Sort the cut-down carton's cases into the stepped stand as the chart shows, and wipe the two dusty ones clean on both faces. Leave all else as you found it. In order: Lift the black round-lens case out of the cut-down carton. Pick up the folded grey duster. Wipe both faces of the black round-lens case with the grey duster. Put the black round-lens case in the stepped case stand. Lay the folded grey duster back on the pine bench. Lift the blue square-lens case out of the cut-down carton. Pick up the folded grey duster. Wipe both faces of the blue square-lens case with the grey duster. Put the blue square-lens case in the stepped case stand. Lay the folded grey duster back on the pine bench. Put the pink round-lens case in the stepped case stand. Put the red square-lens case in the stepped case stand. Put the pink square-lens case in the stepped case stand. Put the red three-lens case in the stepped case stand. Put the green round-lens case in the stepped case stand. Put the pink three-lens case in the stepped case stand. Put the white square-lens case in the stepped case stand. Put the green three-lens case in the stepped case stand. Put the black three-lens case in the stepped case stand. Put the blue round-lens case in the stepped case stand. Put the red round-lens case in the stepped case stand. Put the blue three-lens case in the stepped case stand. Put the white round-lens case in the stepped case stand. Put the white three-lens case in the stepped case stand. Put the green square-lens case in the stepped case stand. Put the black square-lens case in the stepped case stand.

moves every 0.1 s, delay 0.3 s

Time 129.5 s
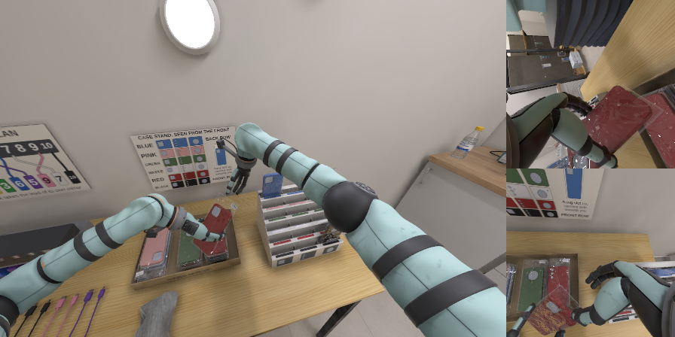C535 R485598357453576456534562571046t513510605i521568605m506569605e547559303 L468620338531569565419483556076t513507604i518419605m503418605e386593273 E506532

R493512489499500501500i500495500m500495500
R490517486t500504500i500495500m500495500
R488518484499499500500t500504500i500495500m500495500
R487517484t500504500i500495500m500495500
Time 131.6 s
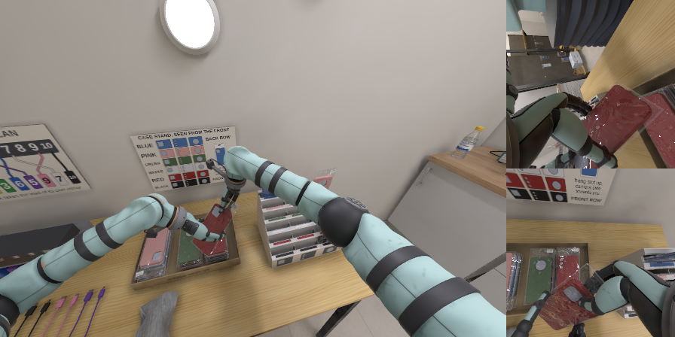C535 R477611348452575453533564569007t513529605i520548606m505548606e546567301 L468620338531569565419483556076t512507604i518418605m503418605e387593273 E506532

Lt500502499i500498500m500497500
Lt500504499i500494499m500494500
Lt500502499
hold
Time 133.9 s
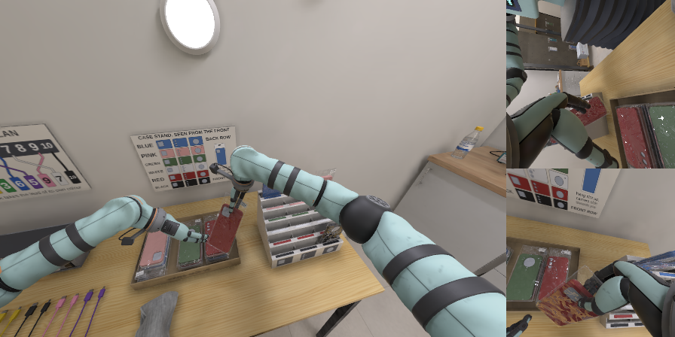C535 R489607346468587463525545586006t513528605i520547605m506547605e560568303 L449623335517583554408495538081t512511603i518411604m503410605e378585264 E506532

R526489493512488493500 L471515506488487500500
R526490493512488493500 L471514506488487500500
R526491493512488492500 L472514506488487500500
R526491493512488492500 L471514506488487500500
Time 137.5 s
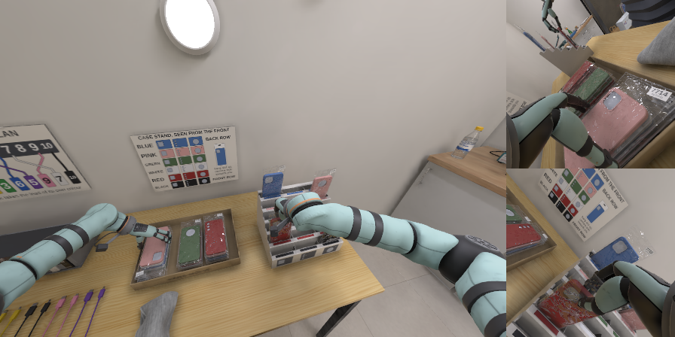C535 R527618343500599512477488597006t513528605i520547606m506548606e602581287 L407654344502600500403502475081t512512603i518409603m503408604e383589271 E506532

hold
Rt503514495i499494498m499493496
hold
R501499499t502511497i499496499m499495498 Lt500497501i500502501m500502501
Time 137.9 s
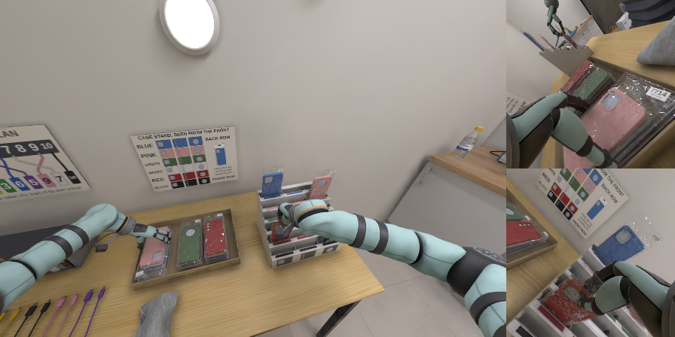C535 R528621343498599512477488597006t513528605i520547606m506548606e604584285 L407654344502600501403502475081t512512603i518409603m503408604e383589271 E506532

Rt500504499i500498499m500498499 Lt500491502i500508502m500508501
Rt499499500i500501500m500501500 Lt500488502i500511502m500512501
Rt500499500m500501500 Lt500491501m500511500
Rt500498500i499502500m500502500 Lt500495501i500503501m500500501
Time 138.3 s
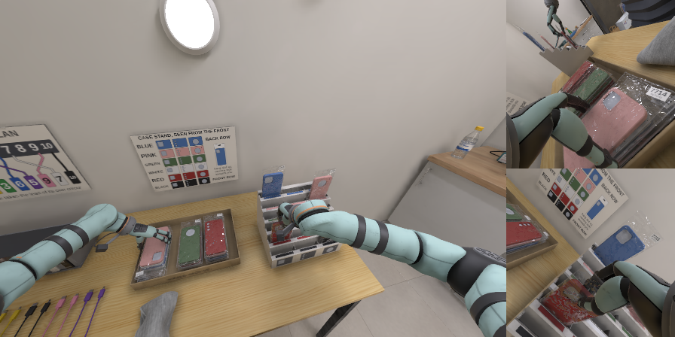C535 R528621343498599512477488597007t513528605i520548606m506548605e603584285 L407654344501600501403502475081t512509603i518412604m503411605e383589271 E506532

Rt500498500i500503500m500502500 Lt500490503i500504502m500499501
Rt500495500i500506500m500506500 Li500505502m500500501
Rt500491500i500511500m500511500 Lt500490501i500507501m500503500
Rt500487500i500514500m500515500 Lt501490501
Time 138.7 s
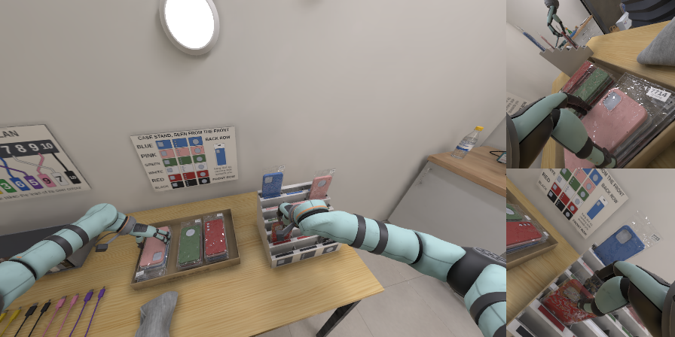C535 R528621343498599512477488597012t513526605i520550606m506550605e603584286 L406654344501600501403502475078t512506604i518415605m503415605e383589271 E506532

Rt500488500i500514500m500514500 Lt501489501i500508501
Lt501487501
Lt500486501i499509501m500503500
hold
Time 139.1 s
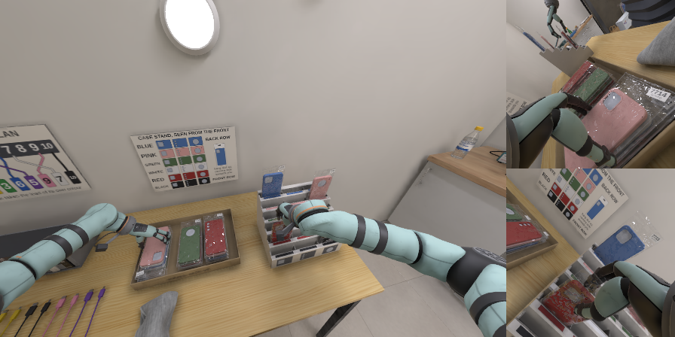C535 R528621343498599512477488597038t512514605i520565606m506565606e603584286 L406654344501600501403501475077t512505604i518416605m503415605e383588271 E506532

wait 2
R501497499
R500495499
R500495499
R501493499
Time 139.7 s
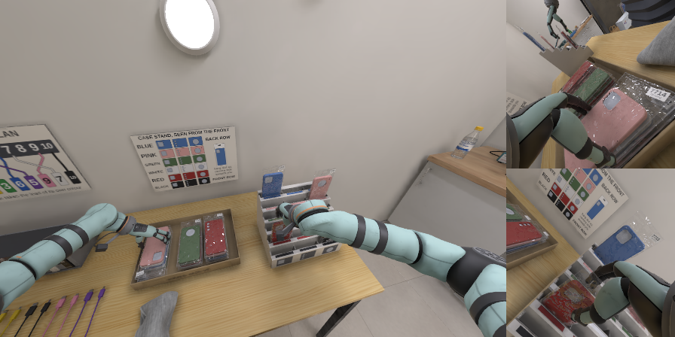C535 R528621343498599512477488597047t512510605i520569606m506569606e603584286 L406654344501600501403501475076t512505604i518416605m503415605e383589271 E506532

R501485499
R501476499
R501467499
R500461500499500501500
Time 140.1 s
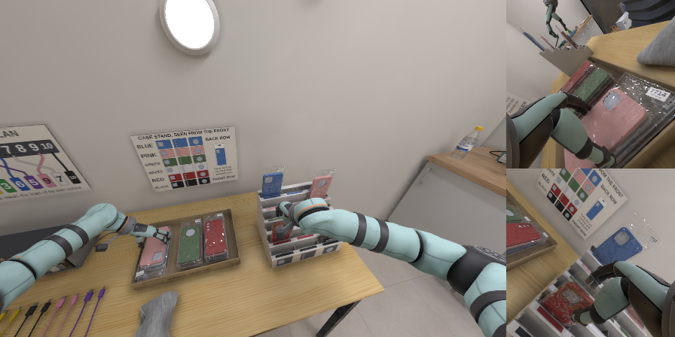C535 R528619343498599512477488597047t512510605i520569606m506569606e603583286 L406654344501600501403501475076t512505604i518416605m503415605e383588271 E506532

R495461502496502504500 L501498499
R491464506494505506500 L501495499
R488471509491508509500 L501490499
R486478509490509511500 L501484499
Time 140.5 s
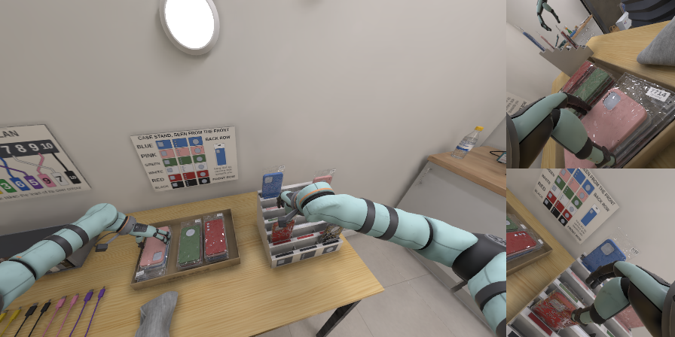C535 R527604343496599511478489597047t512510605i520569606m506569606e603573290 L406654344501600501403501475076t512505604i518416605m503415605e383588271 E506532

R485481509490509511500 L505478501501495498500
R486482509489508511500 L509473504503491496500
R486482509489508511500 L512473506504487495500
R485483509490509511500 L514477507504484494500
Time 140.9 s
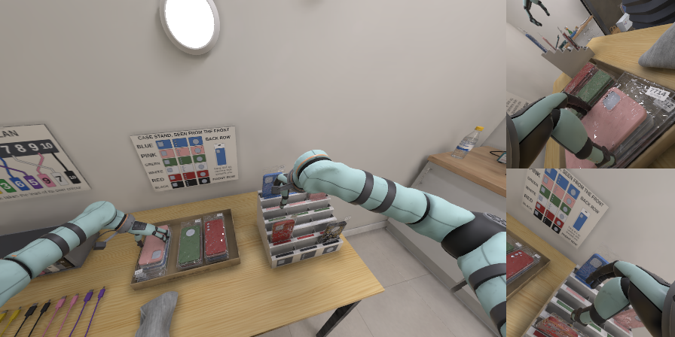C535 R521593347483599498490500600047t512510605i520569606m506569606e597566295 L407649344502600501403502474076t512504604i518416605m503415605e381585269 E506532

R485486509491510511500 L514478508504483493500
R485488510491510511500 L515479508505483493500
R485491510491509512500 L515479508505484493500
R485493509491509512500 L515479507505484493500
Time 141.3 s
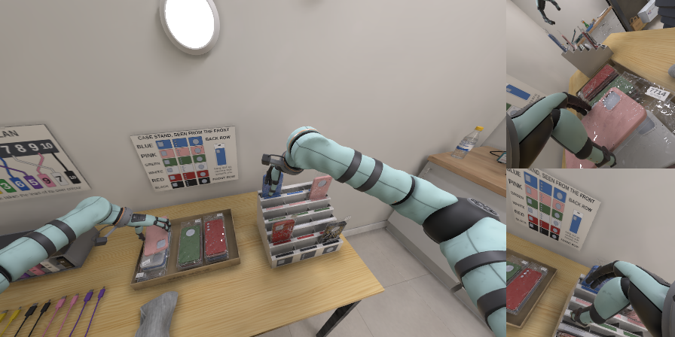C535 R513586351466593485502517599047t512510605i520569606m506569606e590562299 L412639348509599508412511454076t512504604i518416605m503415605e377582265 E506532

R485495508491510511500 L515478507505483493500
R484498508491510511500 L515479507504483493500e495483499
R483500508491511512500 L515480508504483494500e496479503
R483502508492511511500 L515480508505483494500e497481503
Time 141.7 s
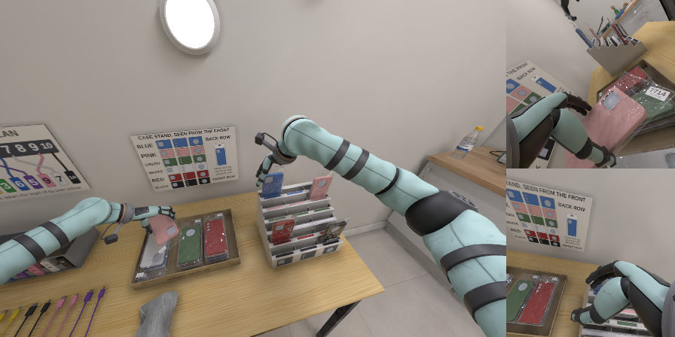C535 R506582356448582478512532594047t512510605i520569606m506569606e583561301 L419630352515597518428524435076t512504604i518416605m503415605e375578261 E506532

R484504508492511511500 L516479507505484493500e499492502
R484505508492511512500 L518478507505484493500e502515498
R483507508492511511500 L517478508505483493500
R482509507492511511500 L515478508505483493500
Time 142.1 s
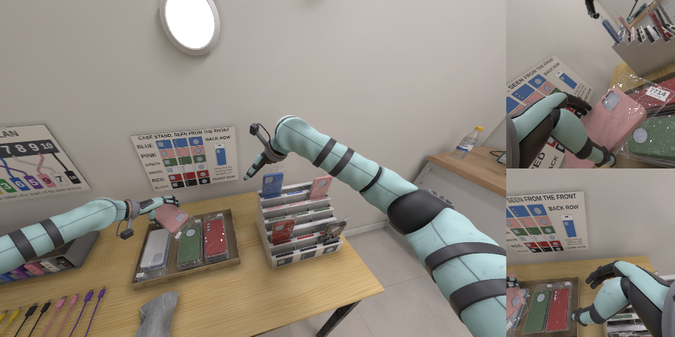C535 R497583360431569477520548585047t512510605i520569606m506569606e577563302 L425621356519594529450534421076t512504604i518416605m503415605e373570262 E506532

R482509507493511511500 L514479508505483494500
R483510507493512511500 L514479508505482494500
R483511507492512511500 L515479508505482494500
R483511507492511511500 L516479508505483494500
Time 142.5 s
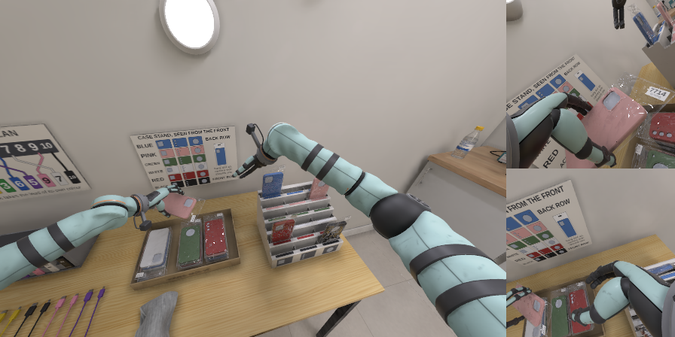C535 R489586364419555481523561576047t513510605i520569606m506569606e572566303 L431613360520590539472543414076t512504604i518416605m503415605e376581261 E506532

R484510507493510510500 L516480508505484494500
R486508505495509509500 L514483507504486495500
R490505503496507507500 L510487504503490497500
R495502501498505504500 L506492502502493498500
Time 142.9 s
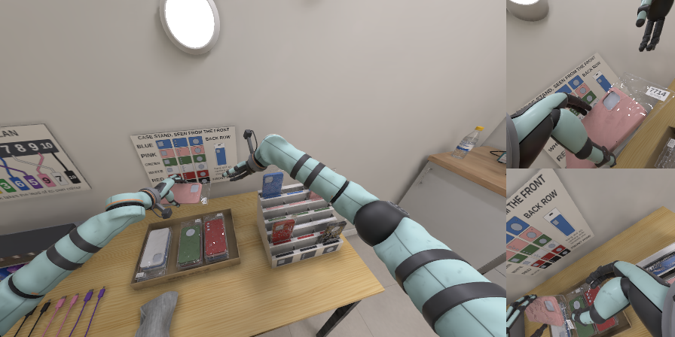C535 R480591368407537491524575562047t513510605i520569606m506569606e563572302 L438603365517584551503552414076t512504604i518416605m503415605e389601267 E506532

R498500499 L504495500
hold
R500498498500500500500
hold
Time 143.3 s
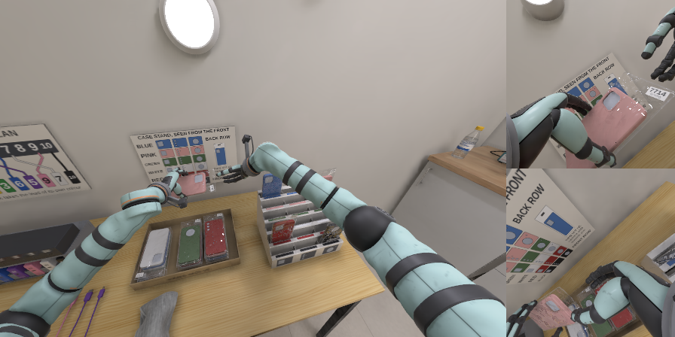C535 R476593370404528498523580555047t513510605i520569606m506569606e561574302 L442599367514581557517554418076t512504604i518416605m503415605e395606271 E506532

Rt500501500i500497500m500497500
R497498500501500500500t500503500i500495500m500495500
R491498500502500499500m500495500
R483501499t500504500i500495500m500494500
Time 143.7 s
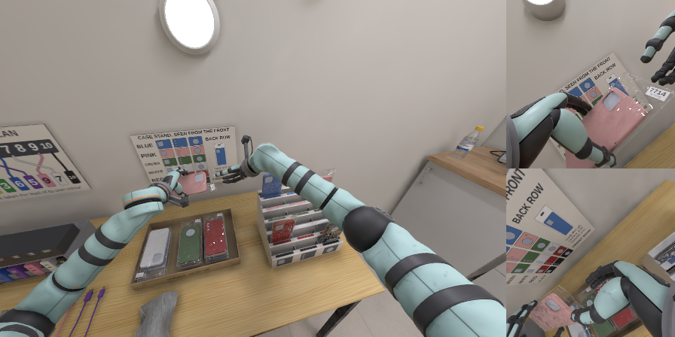C535 R475594370404528498523580555047t513510605i520569606m506569606e560574302 L442599367514581557517554418076t512504604i518416605m503415605e396606271 E506532

R477503497t500504500i500494500m500494500
R474503497t500505500i500494500m500494500
R475504497t500505500i500494500m500494500
R482503497t500506500i500493500m500494500
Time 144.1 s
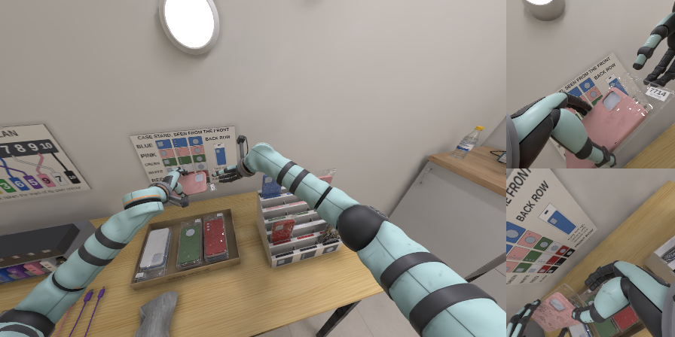C535 R469594371404529498523579556037t513513605i520563606m506562606e553572301 L442599367513581557517554418076t512504604i518416605m503415605e395606271 E506532

R489501497t500507500i500493500m500494500
R495499497t500507499i500493499m500494499
R500498498t500507499i500493499m500494499
Rt500506500i500494500m500495500
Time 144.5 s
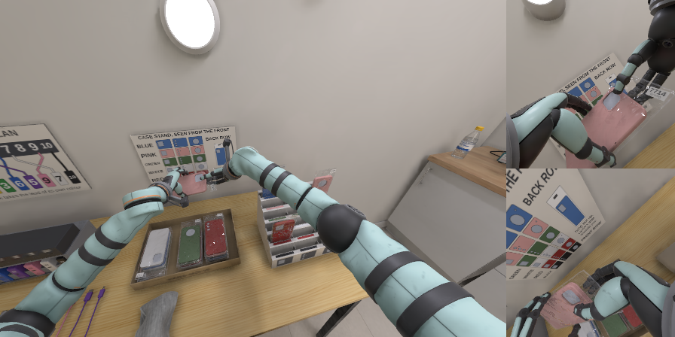C535 R460597370404529498523579556023t513519605i520555606m506555606e544571300 L442599367513581557517554418076t512504604i518416605m503415605e396606271 E506532

Ri500495500m500495500
Rt500499500i499500500m500495500 Lt500487502i501509502m500504501
Rt500504499i499498499m499499499
Rt501510497i499496498m499498498
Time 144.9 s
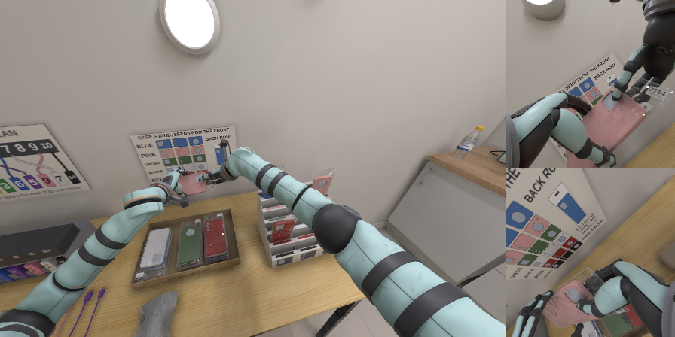C535 R459597370404529499523579556009t513526605i520548606m506548605e544571300 L442599367513581557517554418076t512504604i518416605m503415605e396606271 E506532

Rt501515496i499494498m499497498
Rt501515496i499493498m500495498
Rt501513496
Ri498492497m500494497 Lt501490501i500507501m500503500
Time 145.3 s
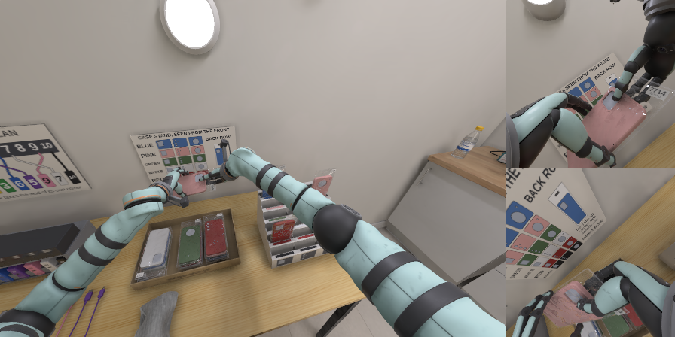C535 R459597370404529499523579556007t513527605i520547605m505547605e544571300 L442599367514581557517554418076t512504604i519416605m503416606e396606271 E506532

Lt500497501i500502501m500501500
Lt500501500i500499500m500499500
Lt500501500i500499500m500498500
Lt500502500i500498500m500498500
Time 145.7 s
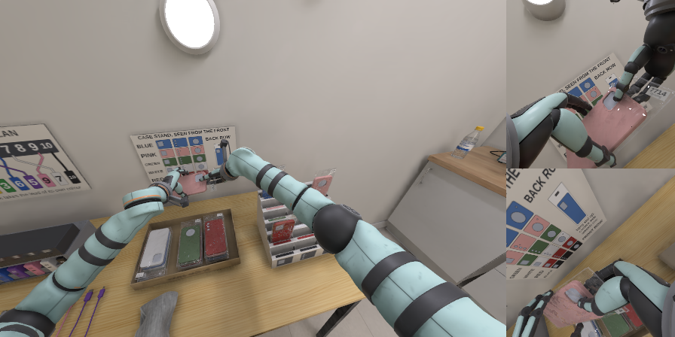C535 R459597370404529499523579556007t513528605i520547606m506547605e544571300 L442599367513581557517554418077t512505604i519416605m503415606e396606271 E506532

Lt500502500i500498500m500497500
Lt500504499i500496499m500496499
Lm500498500
Lt501502499m500499500
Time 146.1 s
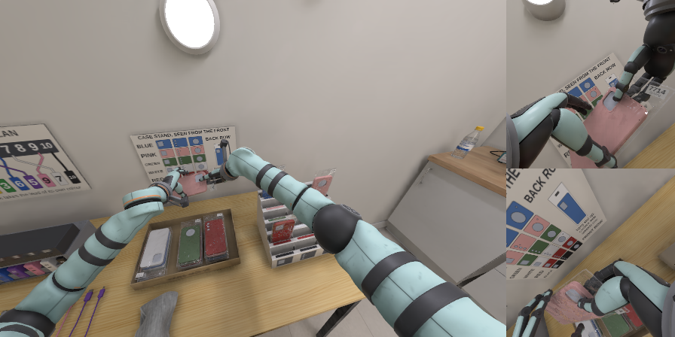C535 R459597370404529499523579556007t512527605i519546605m506547605e544571300 L442599367514581557517554418081t512508604i519413605m503413606e396606271 E506532

hold
Li499500500
Lt500501500
L501497498
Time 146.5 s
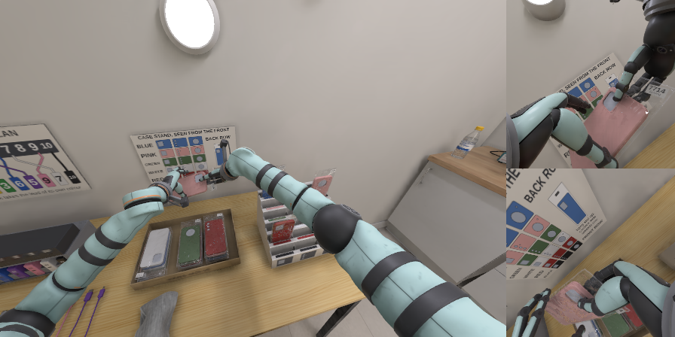C535 R459597370404529499523579556007t512527605i519546605m506547605e544571300 L442599367513581557517554418081t512510603i519410604m503411605e396606271 E506532

L500494496
R502498498501499500500 L499490493
R504497498501498498500 L499483488
R506496498502498497500 L498477483
R511493497504496494500 L496470479
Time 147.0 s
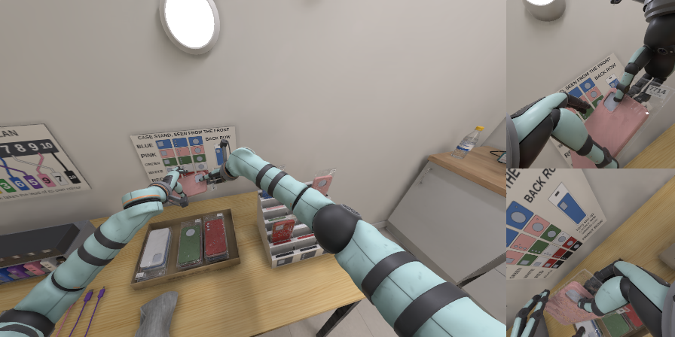C535 R459597370404529498523579557007t512527605i519546605m506547605e544571300 L441597366513581557517554418081t512511603i518411604m503411605e395605270 E506532

R516492497506493491500e511491504 L496468477500501501500
R519491497508491489500 L500477479498506503500
R521490497508490488500 L504491483497510504500
R521489497508490488500t503513495m499495498 L506506490497513505500
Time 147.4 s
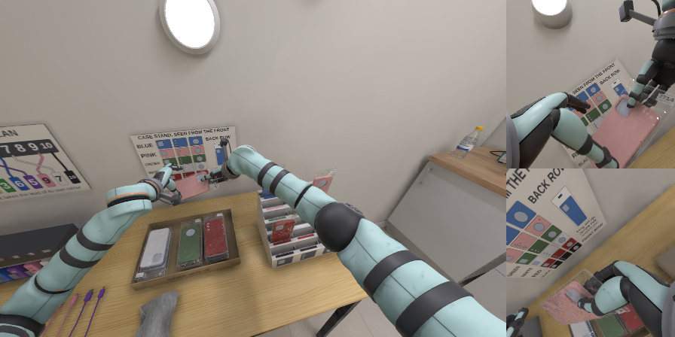C535 R461596370406535496525576560007t512527605i519546605m506547605e546570301 L440589360514581557517554418081t512511603i518411604m503411605e392603270 E506532

R521489496509490488500 L508517497496514505500
R521490496509490488500 L509522500496514505500
R520490497508490488500 L509522500496514505500
R520490496508490487500 L509522500496514505500
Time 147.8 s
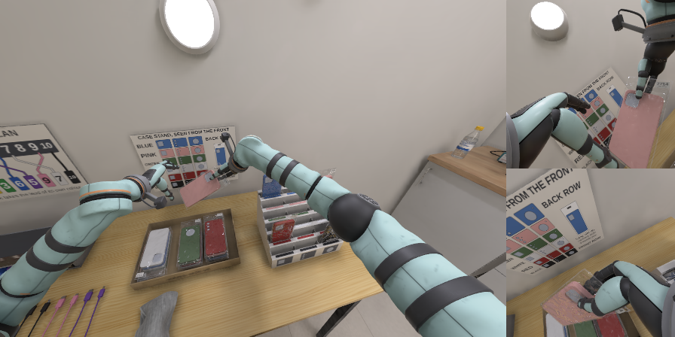C535 R471592369417554488528561574007t513527605i519546605m506547605e554565303 L441586353516584551500552414081t512511603i518411604m503411605e385597266 E506532

R520489496508490487500 L509522500496514505500
R521490496508490488500 L509521500496515505500
R520490496508490488500 L509521500497515505500
R520490496509490488500 L510522499497514505500
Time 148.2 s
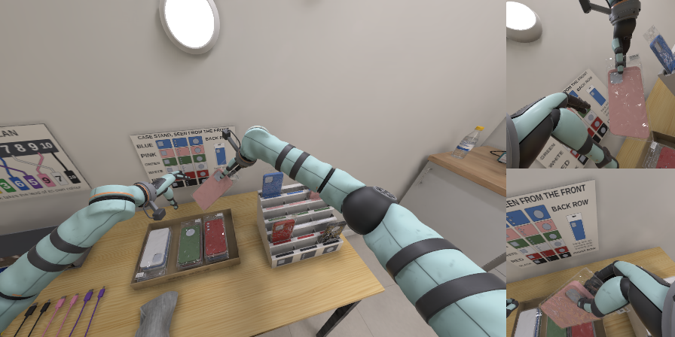C535 R480589368431571485526544586007t513527604i519546605m505547605e559561304 L445597353519589542478545414081t512511603i518411604m503411605e383595265 E506532

R520490496509490488500 L510522499496514505500
R520490496508490487500 L509521500496514506500
R520490496508490487500 L509521500496514506500
R520491495508490488500t501513496m500496498 L509521500496514505500
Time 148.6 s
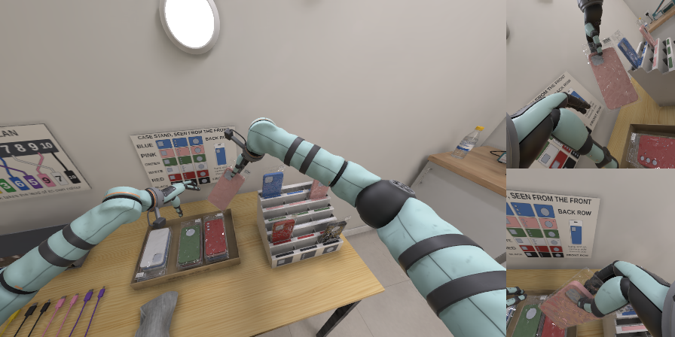C535 R489586367448584486520528594007t513527604i519546605m505547605e566558304 L449608354520593532455538419081t512511603i518411604m503411605e383592267 E506532

R520491495508491488500 L510521500496514505500
R520491496508491487500 L510521500497514505500
R520491496508490487500 L510521500497514505500
R520491495508490488500 L510522500496514506500
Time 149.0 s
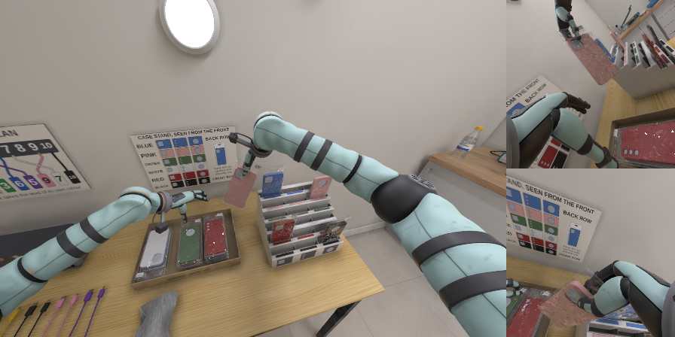C535 R498583365467594491509513599007t513527604i519546605m506547605e572554304 L452618354518596522436528429081t512511603i518411604m503411605e384590272 E506532

R520491495508490488500 L509522500496514506500
R520491495509490488500 L510522500496514506500
R520491495508491488500 L510521500497514506500
R519492495507491488500 L509521500497514505500
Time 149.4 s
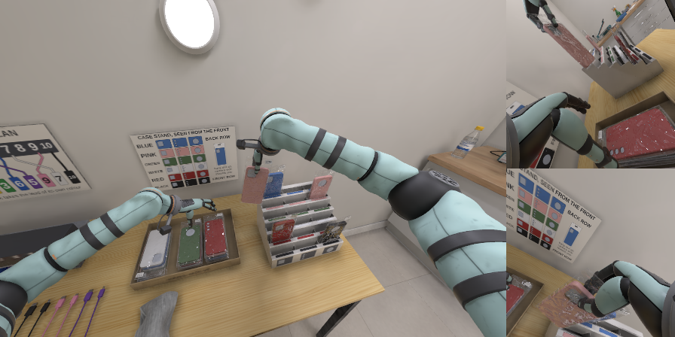C535 R508579364487599500495499600007t512527604i519546605m506547605e579552303 L456629354513598513420518443081t512511603i518411604m503411605e389592278 E506532

R516493496507492490500 L509521500496513505500
R511495497505495493500 L509518499497512505500
R507497497503497496500 L508515499498510504500
R504497498501498498500 L505510499498507503500
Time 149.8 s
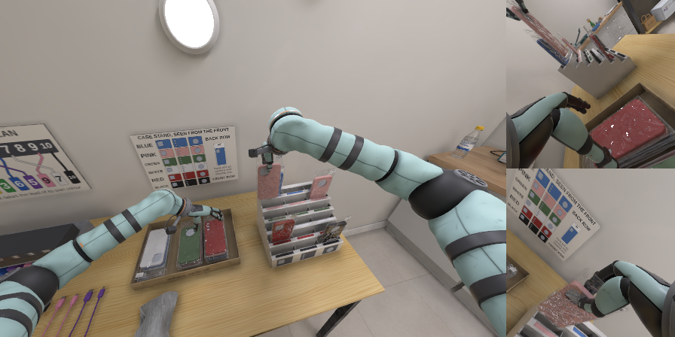C535 R516576363504599512480489597007t512527604i519546605m506547605e585551301 L460640354507600505408509462081t512511603i518411604m503411605e397595285 E506532

L503505499499504502500
L502502499
hold
hold
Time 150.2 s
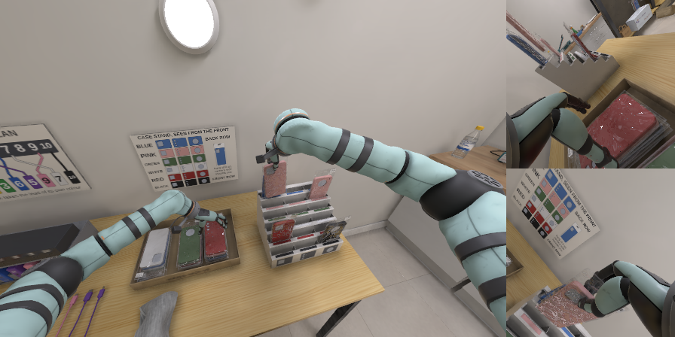C535 R519575363509598516475486596007t512527604i519546605m506547605e586550300 L462646354502600500403502474081t512511603i518411604m503411605e401596288 E506532

R500502498499501499500
R499507498499502499500 L501499499
R499514499499502499500 L501501499
R500520500499502499500 L500503499
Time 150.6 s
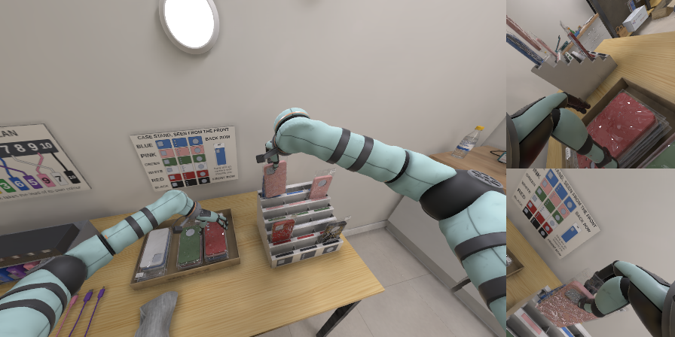C535 R519576363509598516475487596007t512527604i519546605m506547605e586550300 L463647354502600501403502475081t512511603i518411604m503411605e402596288 E506532

R500520501 L500504499
R500515503500501500500 L501504499
R500509504501504500500 L501504499
R500504504501506500500 L501504499
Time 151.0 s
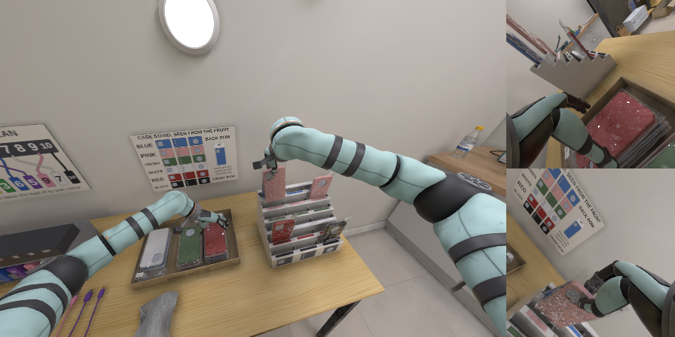C535 R518583363511598514478489597007t512527604i519546605m506547605e585554301 L462648355502600500403502475081t512511603i518411604m503411605e402597288 E506532

R499502503500503500500 L501504499
R499503501500499500500 L501503499
R497503499500497500500 L501501499
R494501498500497501500 L501501499
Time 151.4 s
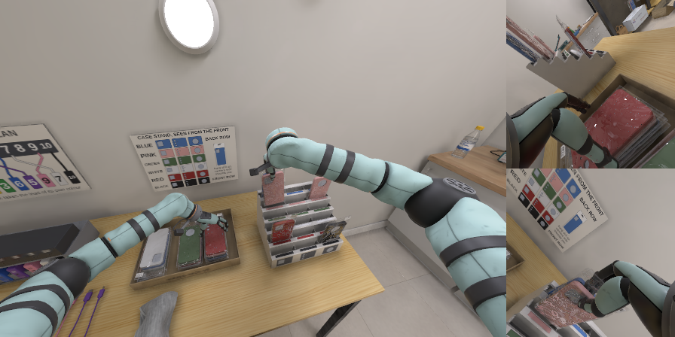C535 R518588365512598513483489598007t512527604i519546605m506547605e582556301 L463651355502600500403502475081t512511603i518411604m503411605e403598288 E506532

R495500497
R498500497500498500500 L500500499
R505505498500498503500
R512512500499499506500 L501499498
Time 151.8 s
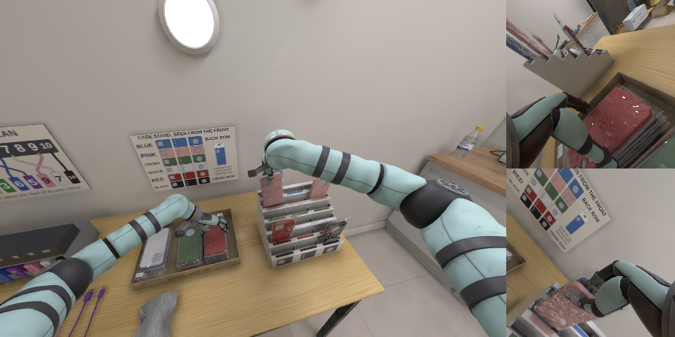C535 R515589366511598513480489597007t512528604i519546605m506547605e581557302 L463653355502600501403502475081t512511603i518411604m503411605e404599288 E506532

R516517500498499507500 L502500498
R516518500498500508500
R511516500499500506500 L501499499
R505513499
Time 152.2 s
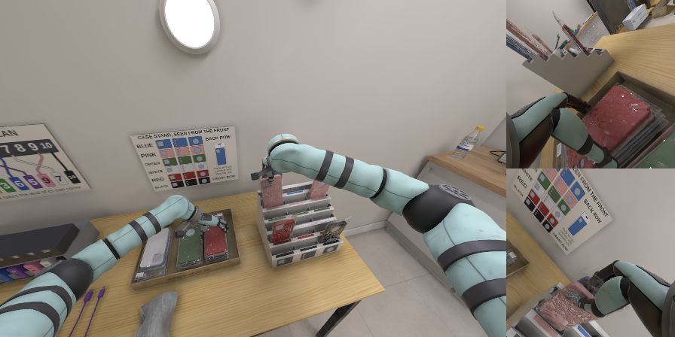C535 R518593366505599512478489597007t512528604i519546605m506547605e587562300 L463653354502600501403502475081t512511603i518411604m503411605e404599288 E506532

R502506499500500501500
hold
hold
hold
